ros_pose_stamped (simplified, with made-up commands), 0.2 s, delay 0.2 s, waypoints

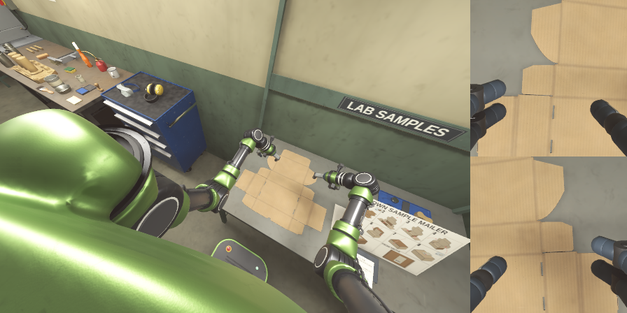R 653 -193 225, 33 9 -94, 3 -100 -8, 75, tips 0 -47 146, 12 46 147, -12 46 147. L 653 127 226, 32 -9 -94, -3 -100 8, 75, tips 0 47 146, 12 -46 147, -12 -46 147. Base. Head 30 56. Camera 97 36 1007, 48 28 -83, 50 -86 0
right_pose: {position: {x: 0.6526, y: -0.1930, z: 0.2255}, orientation: {x: -0.985, y: -0.007, z: -0.166, w: 0.042}}
right_gripper: {position: 0.0754}
right_thumb: {thumb_x: 0.0000, thumb_y: -0.0468, thumb_z: 0.1456}
right_index: {index_x: 0.0115, index_y: 0.0458, index_z: 0.1467}
right_middle: {middle_x: -0.0115, middle_y: 0.0458, middle_z: 0.1467}
left_pose: {position: {x: 0.6529, y: 0.1274, z: 0.2263}, orientation: {x: 0.986, y: -0.005, z: 0.163, w: 0.044}}
left_gripper: {position: 0.0753}
left_thumb: {thumb_x: 0.0000, thumb_y: 0.0467, thumb_z: 0.1455}
left_index: {index_x: 0.0115, index_y: -0.0457, index_z: 0.1466}
left_middle: {middle_x: -0.0115, middle_y: -0.0457, middle_z: 0.1466}
base: {forward: 0.0000, left: 0.0000, turn_left: 0.000}
head: {pan: 0.527, tilt: 0.973}

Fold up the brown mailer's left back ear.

right_pose: {position: {x: 0.6524, y: -0.1927, z: 0.1957}, orientation: {x: -0.985, y: -0.008, z: -0.167, w: 0.042}}
right_gripper: {position: 0.0760}
right_thumb: {thumb_x: 0.0000, thumb_y: -0.0471, thumb_z: 0.1456}
right_index: {index_x: 0.0115, index_y: 0.0454, index_z: 0.1466}
right_middle: {middle_x: -0.0115, middle_y: 0.0454, middle_z: 0.1466}
left_pose: {position: {x: 0.6528, y: 0.1276, z: 0.1961}, orientation: {x: 0.986, y: -0.005, z: 0.163, w: 0.044}}
left_gripper: {position: 0.0757}
left_thumb: {thumb_x: 0.0000, thumb_y: 0.0469, thumb_z: 0.1455}
left_index: {index_x: 0.0115, index_y: -0.0460, index_z: 0.1470}
left_middle: {middle_x: -0.0115, middle_y: -0.0460, middle_z: 0.1470}
base: {forward: 0.0002, left: 0.0004, turn_left: 0.000}
